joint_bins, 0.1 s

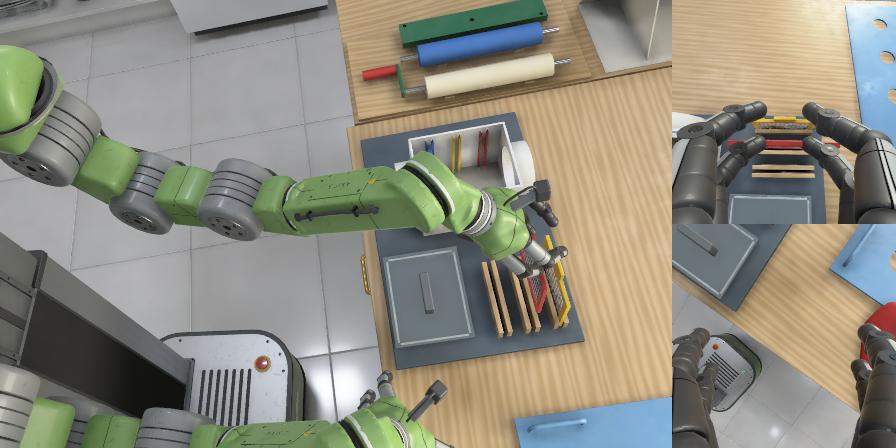R joints 7 8 80 39 131 158 163, 587 -183 158, 20 28 -94, 68 -73 -7, 126, tips 18 -74 147, 18 74 147, -18 74 147, -18 -74 147. L joints -17 41 51 29 16 -100 141, 780 56 219, 64 7 -76, 12 -99 0, 30, tips 18 23 147, 18 -23 147, -18 -24 147, -18 25 147. Torso joints 666. Base. Camera 622 -341 1064, -14 46 -88, 99 1 -16

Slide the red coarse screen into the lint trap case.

128 128 128 128 128 128 128 255 128 128 128 128 128 128 128 128 128 128 128 128 133 128 135 128 135 121 126 62 128 128 128 128 128 128 128 129 128 128 128 128 128 128 128 128
